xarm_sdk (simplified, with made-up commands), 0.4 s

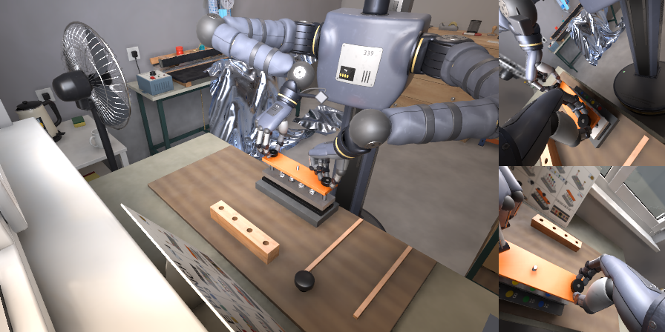R 441 -103 136, -1 0 -100, 94 -34 -1, 21, tips 14 29 124, 23 67 125, 5 63 124, -10 43 56, -22 42 51. L 478 86 136, 1 0 -100, 52 86 0, 22, tips 16 -28 124, 24 -65 125, 6 -66 125, -10 -43 56, -22 -42 51. Base. Camera 1083 281 596, -67 -48 -57, -58 81 -1
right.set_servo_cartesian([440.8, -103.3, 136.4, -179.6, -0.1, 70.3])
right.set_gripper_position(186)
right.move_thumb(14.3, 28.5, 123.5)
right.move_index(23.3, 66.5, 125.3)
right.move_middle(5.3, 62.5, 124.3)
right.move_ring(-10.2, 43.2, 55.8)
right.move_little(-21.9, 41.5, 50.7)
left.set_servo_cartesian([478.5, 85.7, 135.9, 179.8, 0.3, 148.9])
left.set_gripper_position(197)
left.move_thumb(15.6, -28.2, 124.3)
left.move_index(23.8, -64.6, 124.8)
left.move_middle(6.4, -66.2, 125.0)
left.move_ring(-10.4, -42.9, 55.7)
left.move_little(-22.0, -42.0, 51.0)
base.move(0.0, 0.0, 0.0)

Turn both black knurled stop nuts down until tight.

right.set_servo_cartesian([442.3, -99.0, 137.0, -180.0, 0.3, 30.0])
right.set_gripper_position(55)
right.move_thumb(19.5, 45.8, 118.5)
right.move_index(21.8, 55.3, 121.8)
right.move_middle(5.4, 56.9, 122.3)
right.move_ring(-10.7, 42.8, 55.4)
right.move_little(-21.3, 41.1, 51.3)
left.set_servo_cartesian([479.8, 84.2, 135.7, 180.0, -0.2, 108.6])
left.set_gripper_position(63)
left.move_thumb(14.9, -45.4, 119.4)
left.move_index(22.6, -58.3, 123.0)
left.move_middle(6.3, -58.2, 122.0)
left.move_ring(-10.6, -43.3, 55.5)
left.move_little(-21.6, -42.0, 51.1)
base.move(0.2, 0.0, 0.0)
